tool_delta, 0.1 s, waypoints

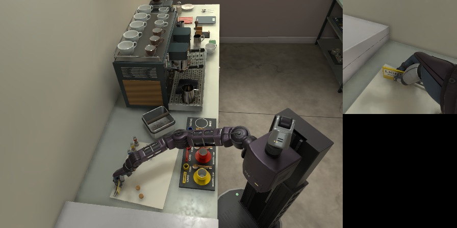R -385 1203 571, -11 87 -49, -98 0 21, 0, tips 12 32 105, 19 43 106, 6 46 105, -8 34 52, -17 34 47. Base. Camera 1208, -6 74 67, 100 8 0

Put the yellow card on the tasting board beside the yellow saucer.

R512491477501500500500t501507498i500500500m500498499r500500499l499499501 B500500500
